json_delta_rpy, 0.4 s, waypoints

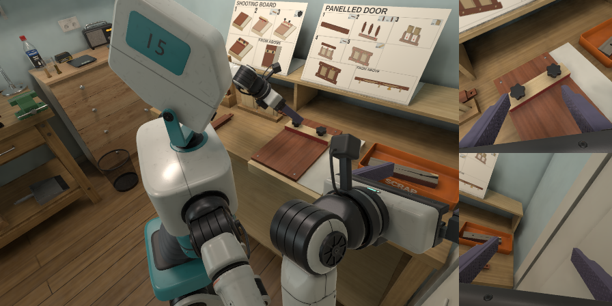R 375 -405 1238, 95 13 -29, 22 -92 33, 128. L 476 158 1021, 67 1 -74, 1 -100 0, 90. Base. Camera 31 -559 1562, 19 74 -65, 93 -35 -13

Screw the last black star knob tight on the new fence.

{"done": true}
